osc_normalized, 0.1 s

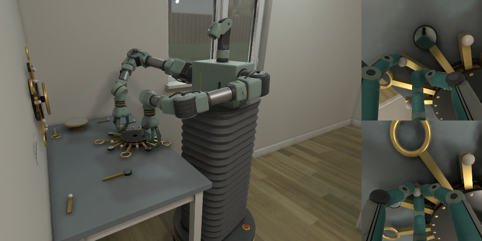R 377 -452 873, 4 -2 -100, -21 98 -3, 11, tips 0 -21 149, 10 0 145, -9 0 145. L 347 -201 874, -1 1 -100, 94 -34 -1, 24, tips 0 4 143, 43 -22 152, 6 -5 139. Base. Camera 1022 684 1404, -67 -66 -35, -70 71 1

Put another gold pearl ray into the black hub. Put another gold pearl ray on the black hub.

[0.012, -0.047, 0.000, -0.028, -0.005, -0.005, 1.00, 0.000, 0.000, 0.000, 0.000, 0.000, 0.000, 0.000, 0.000, 0.000, -0.006, 0.073, -0.006, 0.055, 0.018, 0.017, 0.87, 0.000, 0.038, 0.025, 0.051, -0.031, 0.044, -0.053, -0.030, 0.040, 0.000, 0.000, 0.000]
